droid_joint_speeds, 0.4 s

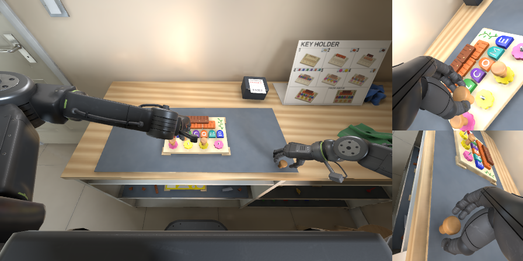R joints 71 93 -102 118 108 -35 -53, 358 -336 42, -1 -1 -100, 51 86 -1, 41, tips 12 12 104, 20 66 105, 5 66 105, -8 34 56, -18 33 50. L joints 92 35 -108 128 43 -72 90, 438 43 113, -1 0 -100, -97 26 1, 19, tips 12 -24 104, 21 -55 105, 4 -56 105, -8 -35 48, -18 -34 44. Torso joints 729. Base. Head 0 54. Camera 127 -2 570, 59 0 -81, 0 -100 0

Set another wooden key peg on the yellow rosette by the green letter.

[0.01, 0.00, -0.01, 0.00, 0.00, 0.00, 0.00, 0.49, 0.000, 0.000, 0.000, 0.000, 0.000, 0.000, 0.000, 0.000, 0.000, 0.000, 0.000, 0.000, 0.000, 0.000, 0.000, 0.13, -0.18, -0.35, -0.11, -0.10, 0.15, 0.34, 0.94, 0.000, 0.000, 0.000, 0.000, 0.000, 0.000, 0.000, 0.000, 0.000, 0.000, 0.000, 0.000, -0.001, -0.002, -0.002, -0.001, 0.000, 0.000, 0.000, 0.00, 0.00]
